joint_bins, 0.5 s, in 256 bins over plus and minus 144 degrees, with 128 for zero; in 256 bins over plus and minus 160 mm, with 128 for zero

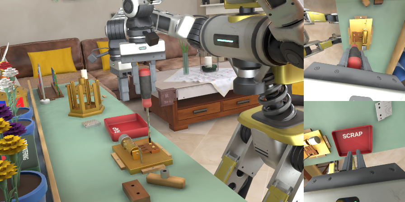R joints 123 58 -118 126 -76 81 63, 347 -222 116, 0 0 -100, -2 -100 0, 13. L joints 144 2 -125 102 -34 61 141, 348 -18 182, 0 0 -100, 96 -27 0, 29. Torso joints 325. Base. Camera 648 797 388, -35 -90 -27, -92 38 -9

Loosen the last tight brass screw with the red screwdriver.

128 128 128 128 128 128 128 31 121 133 136 128 118 134 94 44 128 128 128 128
